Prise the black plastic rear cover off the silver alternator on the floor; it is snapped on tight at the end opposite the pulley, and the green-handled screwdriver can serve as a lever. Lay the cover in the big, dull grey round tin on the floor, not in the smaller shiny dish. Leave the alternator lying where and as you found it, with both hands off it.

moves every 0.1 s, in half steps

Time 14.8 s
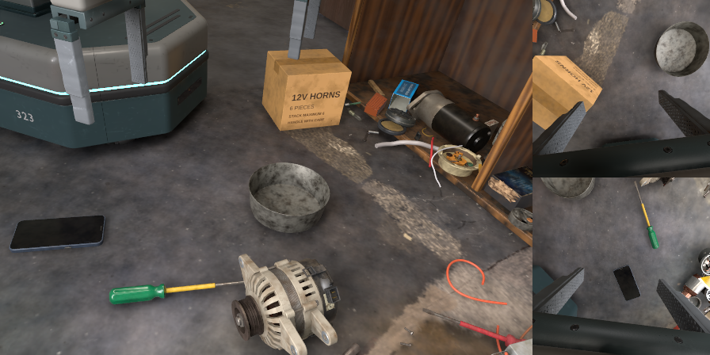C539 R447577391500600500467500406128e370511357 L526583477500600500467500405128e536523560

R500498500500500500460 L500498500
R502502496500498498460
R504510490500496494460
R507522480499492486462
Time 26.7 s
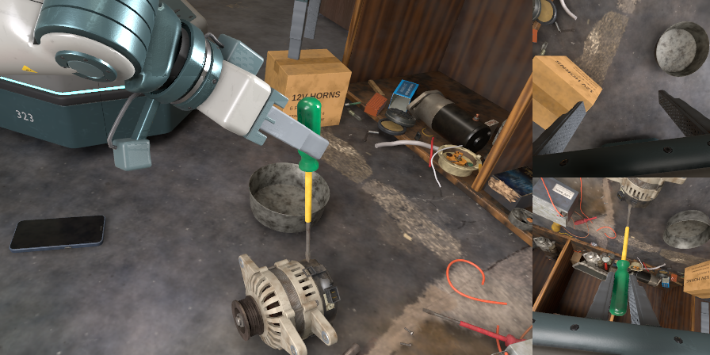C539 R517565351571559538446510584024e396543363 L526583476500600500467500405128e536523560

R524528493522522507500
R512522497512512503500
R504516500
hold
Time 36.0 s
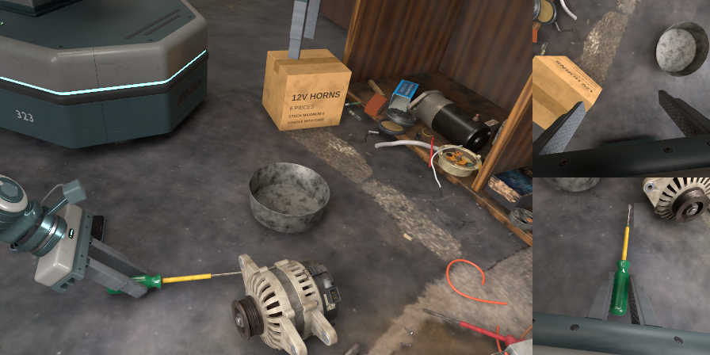C539 R458651362566574513519500402024e359537366 L526583476500600500467500405128e535523560

hold
hold
R500498500
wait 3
R500498500500500500510
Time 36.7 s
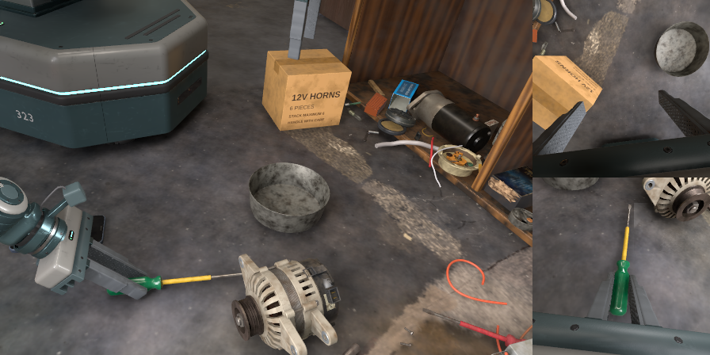C539 R458651362566574513519500402024e359538367 L526583476500600500467500405128e535523560

hold
hold
R500490500
R500482500
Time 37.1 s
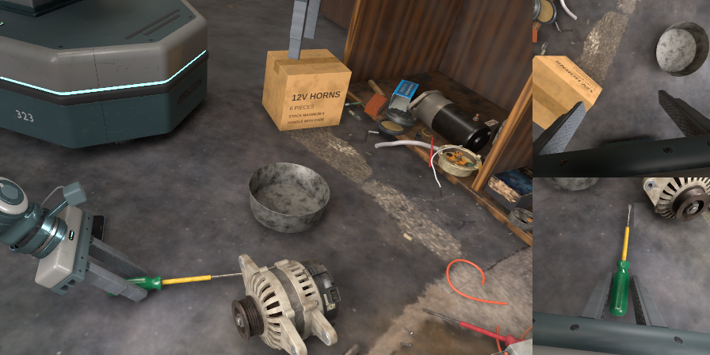C539 R458651362566574513519500402034e359538366 L526583476500600500467500405128e535523560

R502464500
R506446500
R520428497500498498500
R538418494502496496500
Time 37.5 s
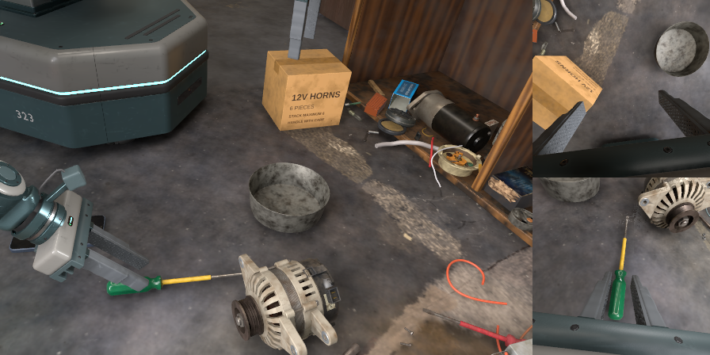C539 R460642361566574513520500402034e359530364 L526583476500600500467500405128e535523560

R568414489504492492500
R591416486504488490500
R611420483503486488500
R621424482503486488500
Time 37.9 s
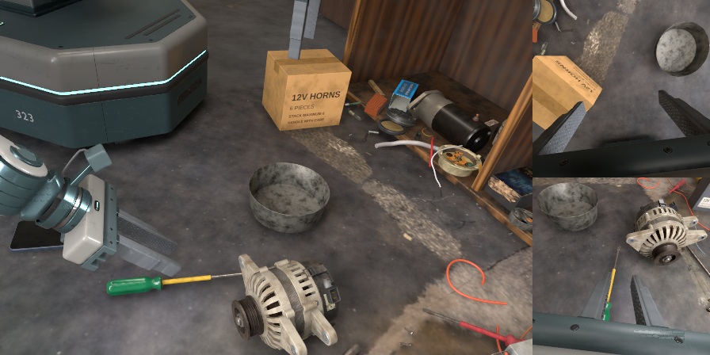C539 R476628359569570519526501403034e364527361 L526583476500600500467500405128e535523560

R627428482503486488500
R629432480503484486500
R633438480503484486500e586564506
R635444480505484486500e599566511
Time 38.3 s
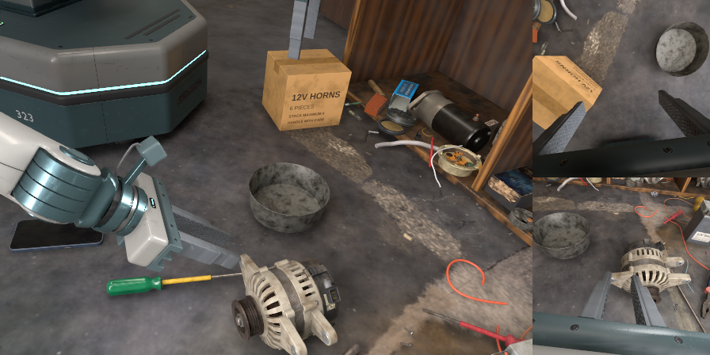C539 R498617355572564528535501406034e375536362 L526583476500600500467500405128e535523560

R635452482505486486500e615564515
R629462484503486488500
R615480487501488488500
R598496491502490490500
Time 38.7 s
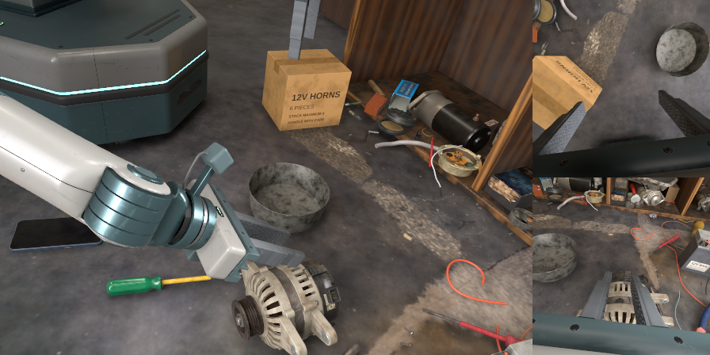C539 R519612353574558536543501410034e395546365 L526583476500600500467500405128e535523560

R570516499
R546526504
R526526505
R514522503
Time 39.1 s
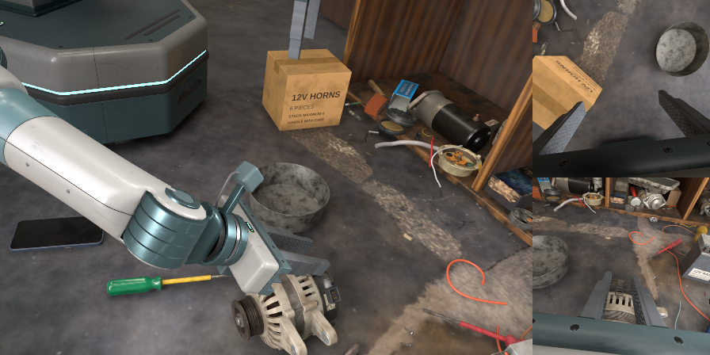C539 R527617353574556538545500411034e408552369 L526583476500600500467500405128e536523560

R506512502
hold
hold
hold
R502504502
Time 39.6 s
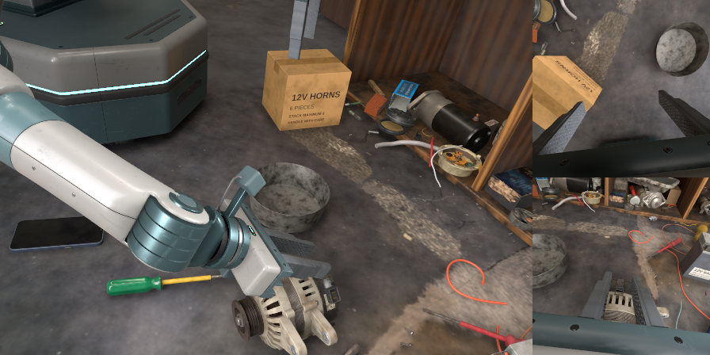C539 R528618353574556537545500411034e409553370 L526583476500600500467500405128e535523560

R506510504
R510520508
R510522508
R508520506
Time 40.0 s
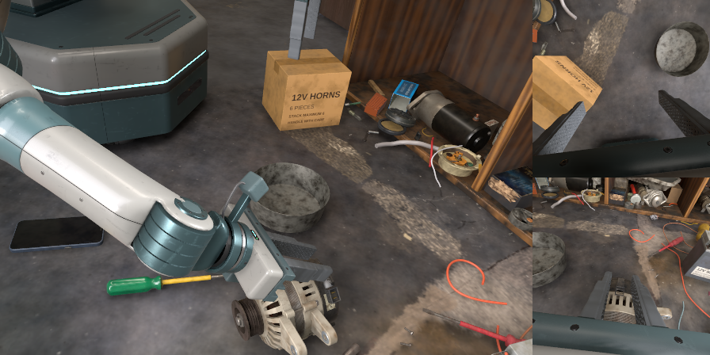C539 R529621354574556537545500411034e411555371 L526583476500600500467500405128e535523560

R508514504
R504506502
hold
hold
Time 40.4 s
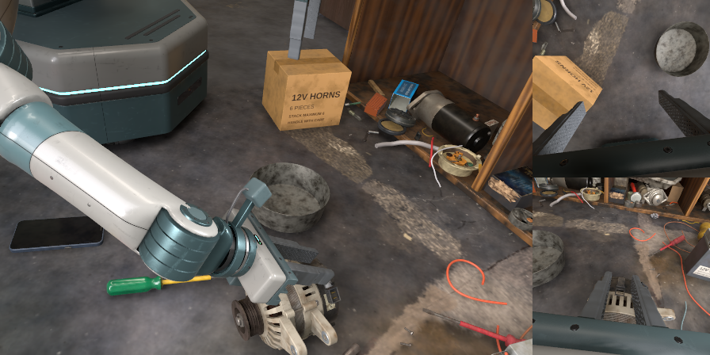C539 R530623354574556537545500411034e413556372 L526583476500600500467500405128e535523560

R500498502500500500466
hold
hold
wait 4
R502496502
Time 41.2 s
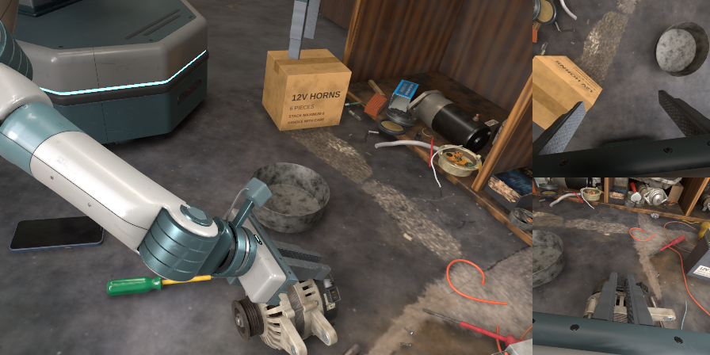C539 R530623354574556537545500411016e413556372 L526583476500600500467500405128e535523560

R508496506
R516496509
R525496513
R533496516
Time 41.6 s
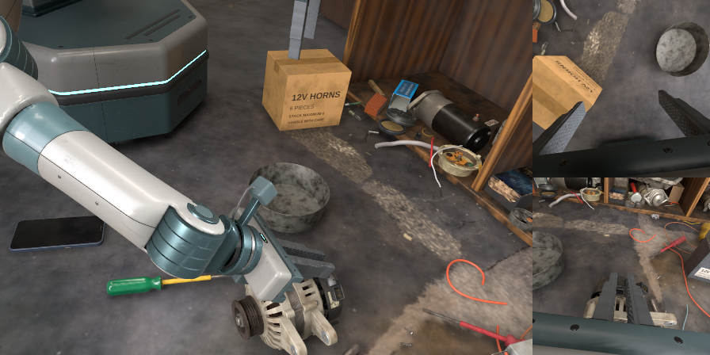C539 R533623356574556537545500411016e415557373 L526583477500600500467500405128e535523560

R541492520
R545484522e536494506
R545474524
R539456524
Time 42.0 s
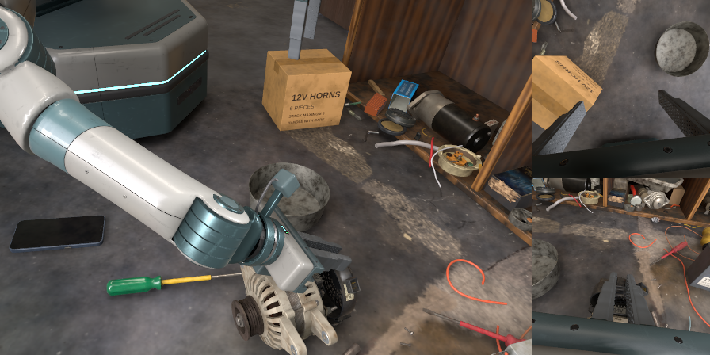C539 R540622359574556537545500411017e420556374 L526583476500600500467500405128e535523560

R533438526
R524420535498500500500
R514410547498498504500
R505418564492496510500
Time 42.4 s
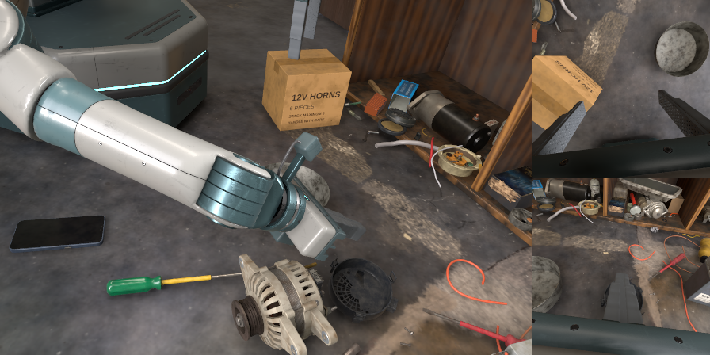C539 R545610365574557537545500410000e418551370 L526583476500600500467500405128e535523560

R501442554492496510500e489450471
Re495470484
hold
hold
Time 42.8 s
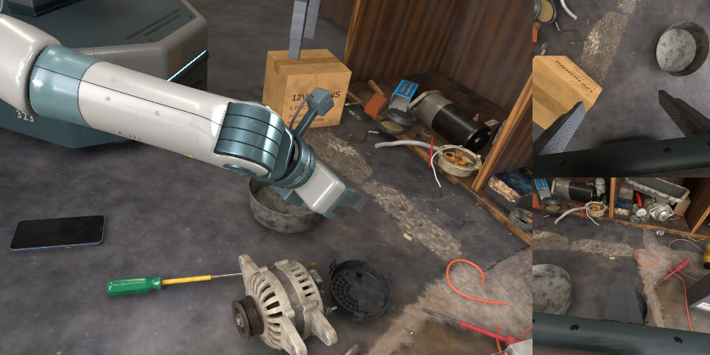C539 R545603372570561536546499411000e416544367 L526583477500600500467500405128e536523560

hold
R500496502500500500500
R500498502500500500540
R502500502498502502500
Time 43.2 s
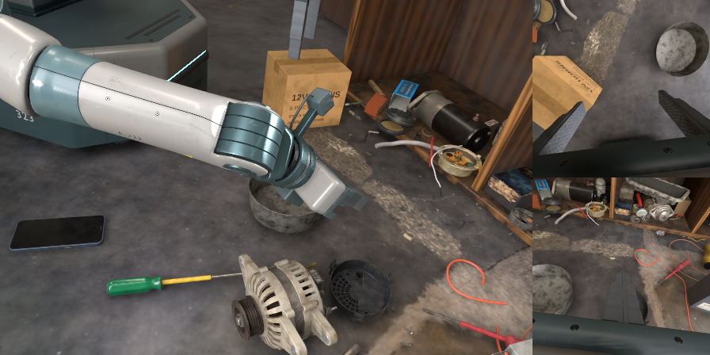C539 R545603372570561536546499411013e416544367 L526583476500600500467500405128e536523560

R504506502496504506500
R508514506495506516500
R512526509491510526500
R517538511488516535500
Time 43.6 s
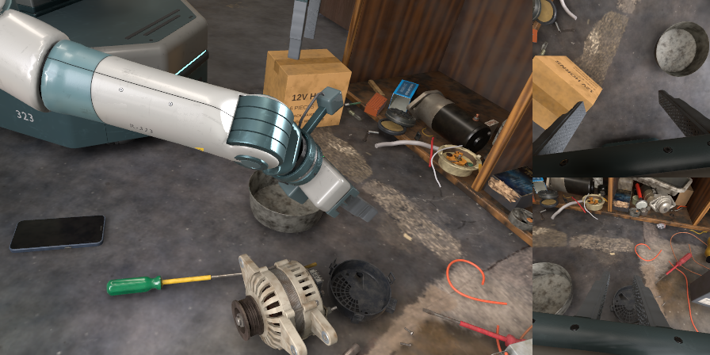C539 R546606372566568532543500410040e420542367 L526583476500600500467500405128e536523560

R521552513486520543500
R523562513484522547500
R523572513482522549500
R521578511482522549500
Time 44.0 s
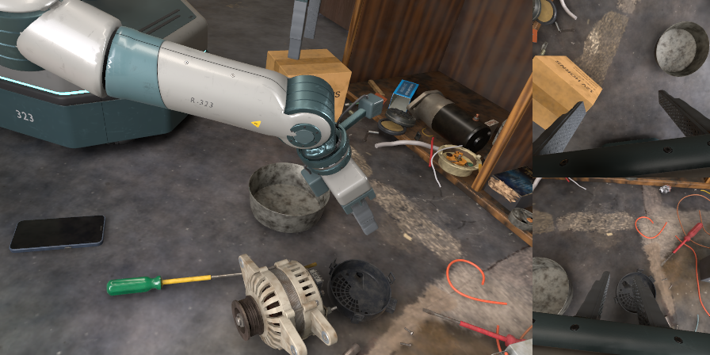C539 R550617375549585519532503405040e434540371 L526583476500600500467500405128e536523560

R521582511482520545500
R517578511486518539500
R510570510489514529500
R504554506493510518500
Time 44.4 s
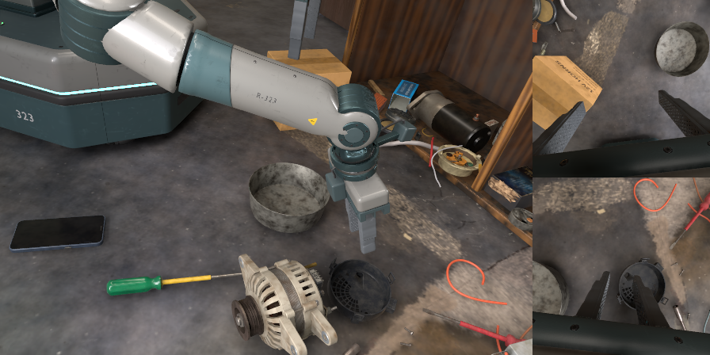C539 R553631377529595508521501402040e453541383 L526583476500600500467500405128e536523560

R502536502
R500520502496502504500
R500508502
hold
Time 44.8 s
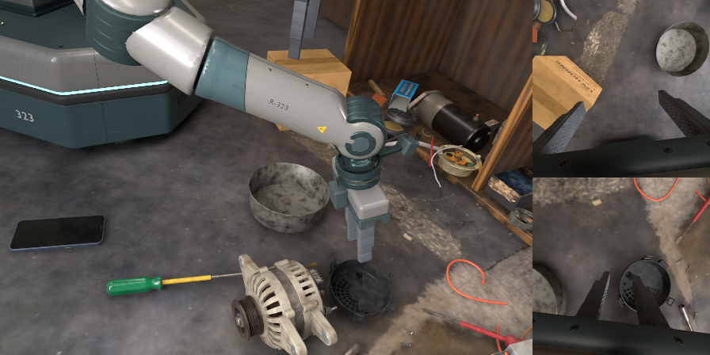C539 R553636377525597505519500402040e457543387 L526583476500600500467500405128e536523560

hold
R500498500
R496506500
R494518500
R490532498e505514512
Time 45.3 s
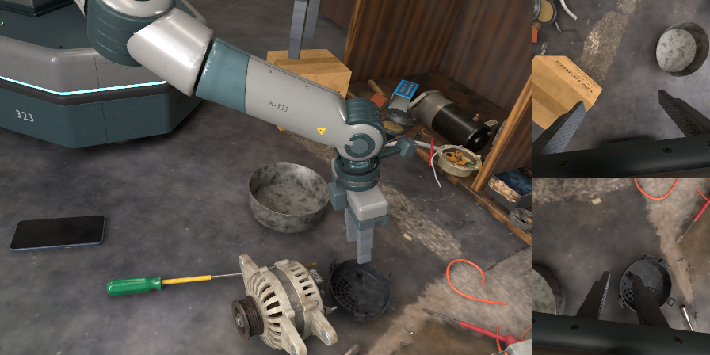C539 R553637377525597505519500402040e457544388 L526583477500600500467500405128e535523560

R490542498e507518518
R490542498
R494536500
R498524500
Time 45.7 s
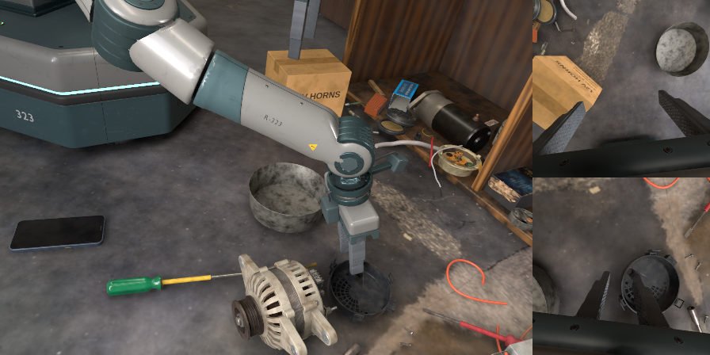C539 R552645377525597505519500402040e458547390 L526583476500600500467500405128e536523560

R498516500
hold
hold
hold
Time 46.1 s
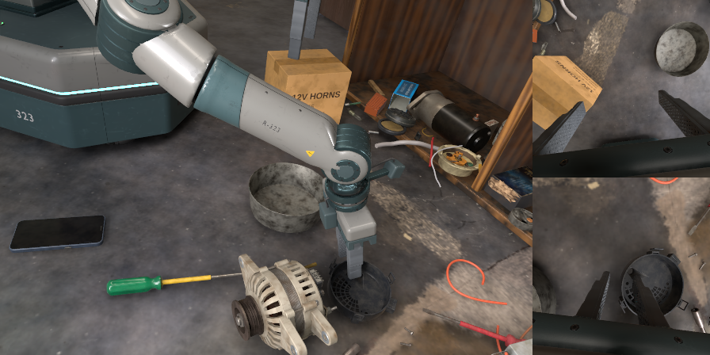C539 R551647376525597505519500402040e458548392 L526583476500600500467500405128e536523560

hold
R500498500500500500460
hold
hold
hold
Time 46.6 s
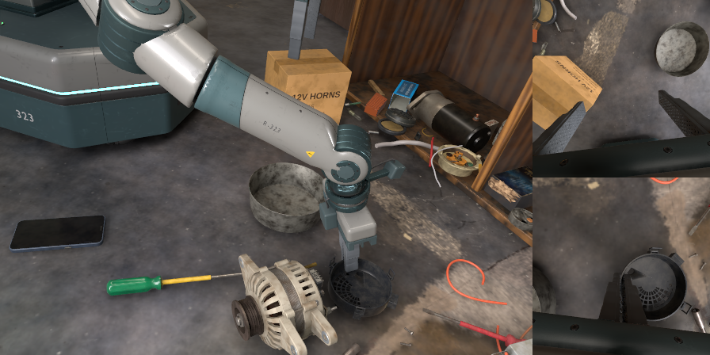C539 R551647376525597505519500402005e459548392 L526583476500600500467500405128e536523560

hold
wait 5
R500492502
R498488502
R498476500
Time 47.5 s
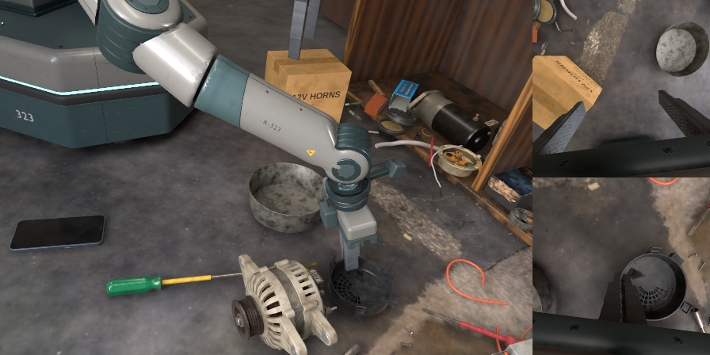C539 R551647377525597505519500402005e458548391 L526583476500600500467500405128e536523560

R498460500
R498440502
R498420504
R493410514
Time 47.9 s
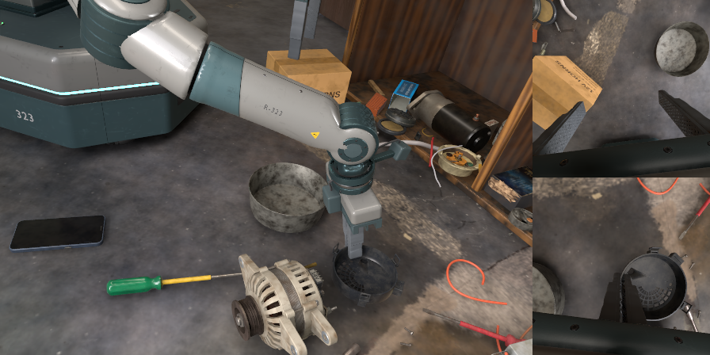C539 R551637377525597504519500402005e455544386 L526583476500600500467500405128e536523560

R484410533e466458452
R469424560e458464452
R456440586
R443458609
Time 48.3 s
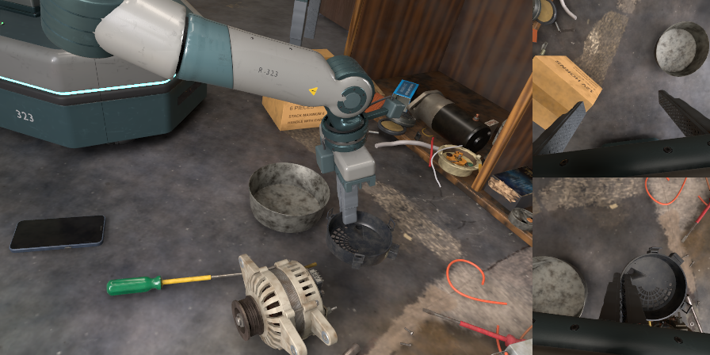C539 R546624387526597504518499402005e448538377 L526583476500600500467500405128e536523560

R436472625
R430484633
R430492637
R430500635
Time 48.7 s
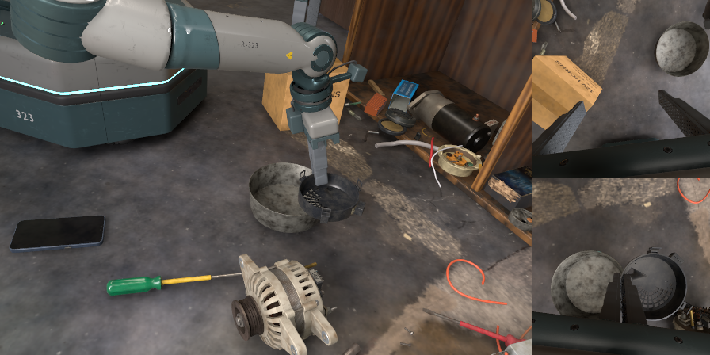C539 R535622409526597504518499402005e442538374 L526583476500600500467500405128e536523560

R434508631e496522508
R439518617
R451522596
R465522568
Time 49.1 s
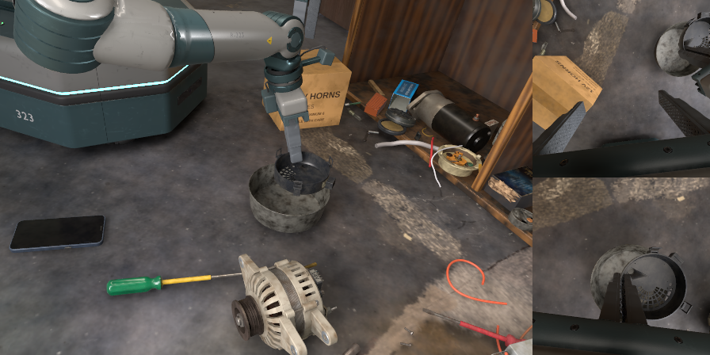C539 R525625428525597505519500402005e441542375 L526583476500600500467500405128e535523560

R478520543
R489516523
hold
hold
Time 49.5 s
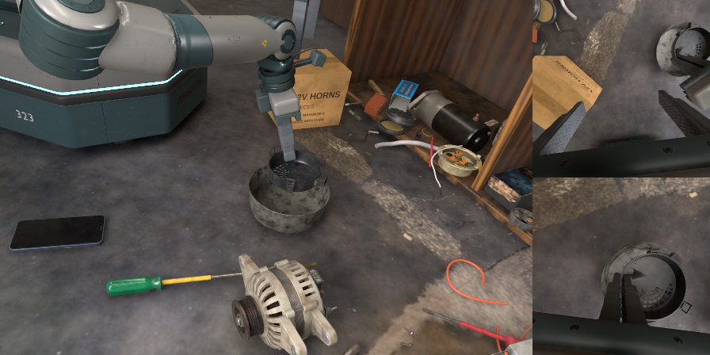C539 R523627432525597505519500402005e441545377 L526583476500600500467500405128e536523560

hold
hold
R500506500
R498516500
R498532500
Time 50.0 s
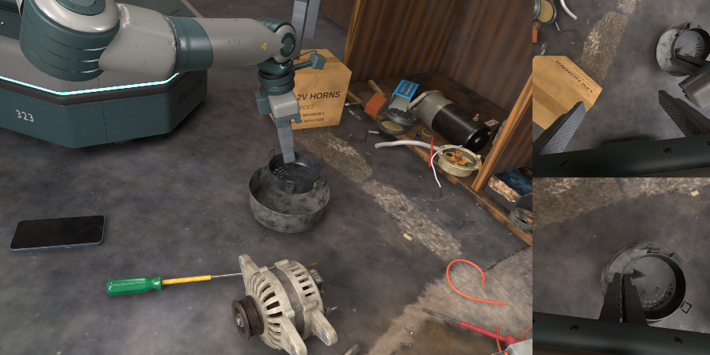C539 R523629432525597505519500402005e441546377 L526583476500600500467500405128e535523560

R496544498
R496556498
R496558498
R496554500
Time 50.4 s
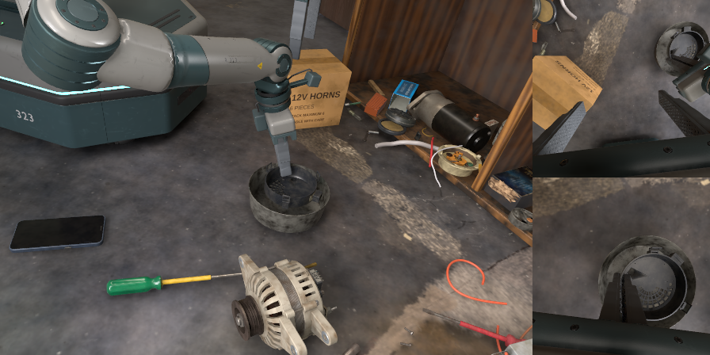C539 R522639432525597505519500402005e440550379 L526583476500600500467500405128e536523560

R498546500
R498534500
R500524500e502508508
R500514500
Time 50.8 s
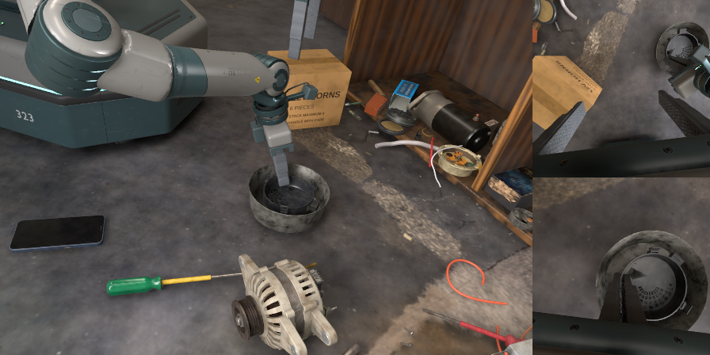C539 R522645432525597505519500402005e440553381 L526583476500600500467500405128e536523560

R500508500
hold
hold
R500498500
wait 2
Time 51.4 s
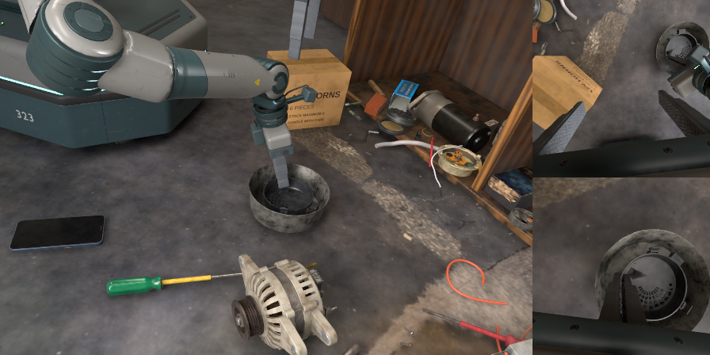C539 R522646432525597505519500402005e440553382 L526583476500600500467500405128e535523560

R500498500500500500512
hold
hold
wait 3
R500494500
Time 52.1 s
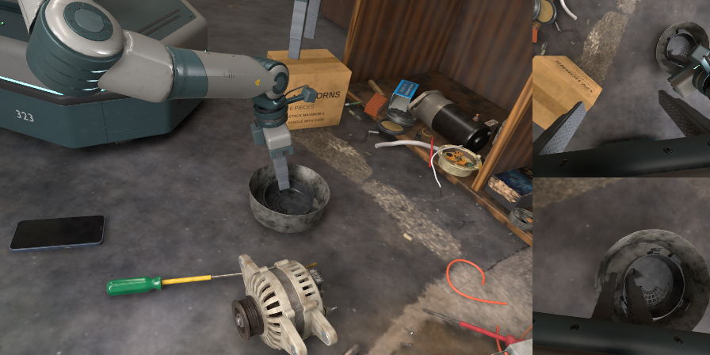C539 R522646432525597505519500402017e440553382 L526583476500600500467500405128e535523560

R500488500
R500476500
R498464500
R498446500
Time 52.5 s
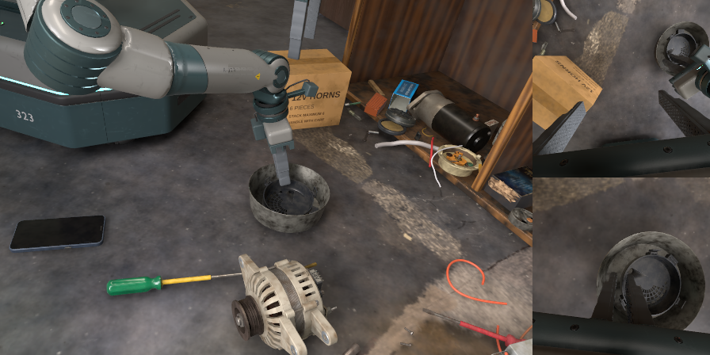C539 R522642432525597505519500402017e440552381 L526583476500600500467500405128e535523560

R496428498
R496410500
R492396500
R492386498e503444472
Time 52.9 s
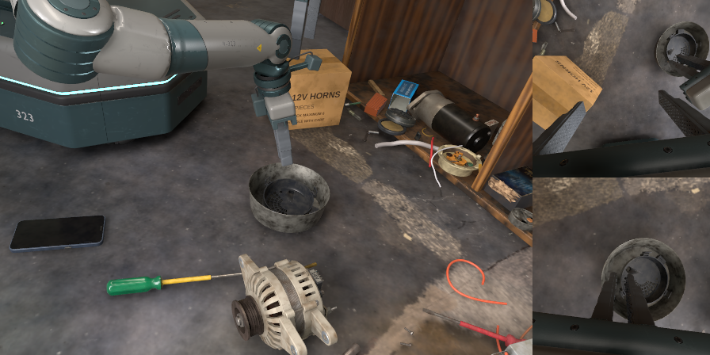C539 R521627432525597505519500402017e440546377 L526583476500600500467500405128e535523560

R490382496e503440472
R490386498e503442474
R490396498
R492414500
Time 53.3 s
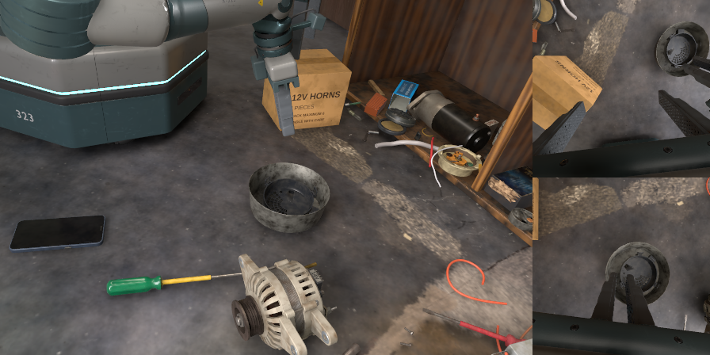C539 R520608432526597505519500402017e440537372 L526583476500600500467500405128e535523560

R494436498
R496460500
hold
hold
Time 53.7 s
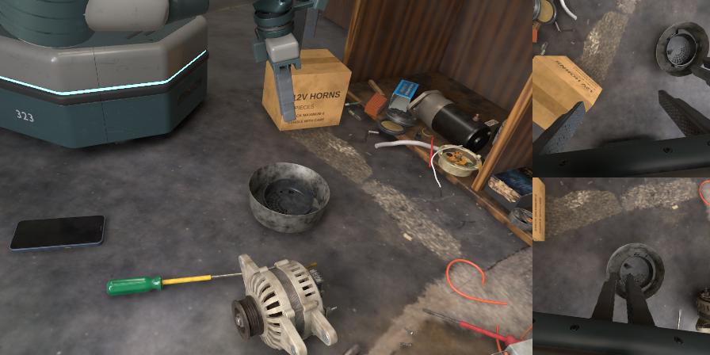C539 R519602431525597505519500402017e440533371 L526583476500600500467500405128e535523560

hold
hold
hold
hold
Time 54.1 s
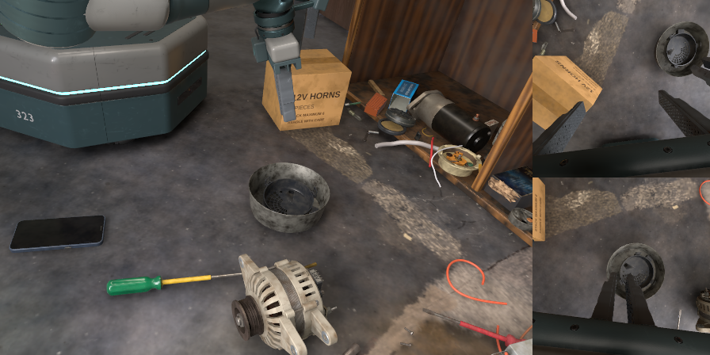C539 R519602432525597505519500402017e440533371 L526583476500600500467500405128e535523560

hold
hold
hold
hold
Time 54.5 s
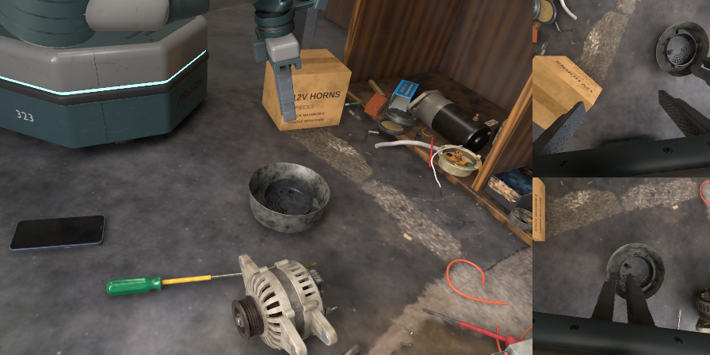C539 R519602432525597505519500402017e440533371 L526583476500600500467500405128e535523560

done
